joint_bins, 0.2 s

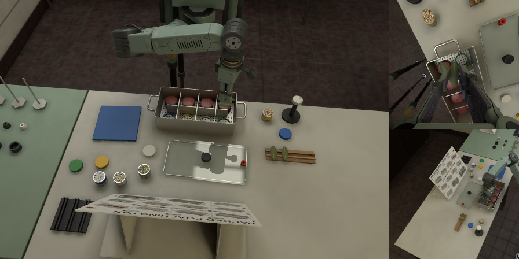R joints 42 109 -61 117 -60 105 14, 565 136 144, 1 0 -100, 94 -35 1, 23. Torso joints 609. Base. Camera 1271 95 933, -57 -6 -82, -10 99 0

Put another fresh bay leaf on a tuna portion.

153 125 132 147 133 123 93 44 128 128 128 128
